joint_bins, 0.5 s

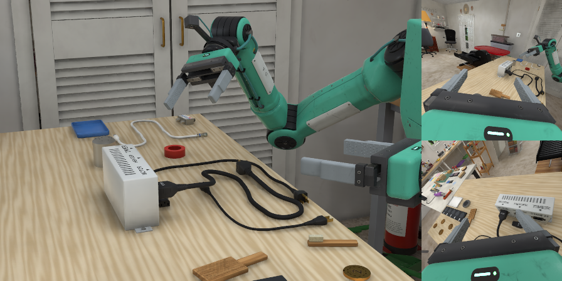R joints 41 40 -14 122 -104 81 15, 575 -187 1082, 50 69 -53, 67 -69 -27, 110. L joints -11 52 37 139 -80 48 -20, 447 311 1127, 71 -70 -7, -70 -71 -7, 110. Torso joints 578. Base. Camera 711 1058 1400, -13 -94 -31, -99 14 0

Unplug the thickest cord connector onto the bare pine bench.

171 136 35 137 58 122 209 255 128 127 128 128 128 128 127 255 129 128 128 128
